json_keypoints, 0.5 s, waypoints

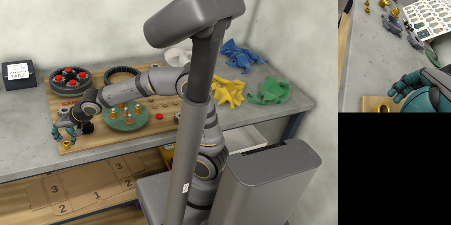R 335 382 47, -1 0 -100, 66 75 0, 36, tips 13 15 105, 20 64 105, 5 63 106. Base. Camera -464 419 814, 69 -35 -63, -38 -92 10
{"arm": {"points": [335.5, 382.2, 167.0, 316.3, 361.1, 47.2, 353.2, 403.1, 46.9], "thumb": [12.7, 15.0, 104.6], "index": [20.1, 63.7, 105.4], "middle": [5.1, 63.5, 105.7]}, "base": [0.0, 0.0, 0.000]}

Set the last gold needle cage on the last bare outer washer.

{"arm": {"points": [335.4, 382.3, 151.0, 316.3, 361.0, 31.2, 353.3, 403.1, 30.9], "thumb": [12.9, 15.3, 104.6], "index": [20.1, 63.2, 105.4], "middle": [5.1, 63.0, 105.6]}, "base": [-0.1, 0.0, 0.000]}
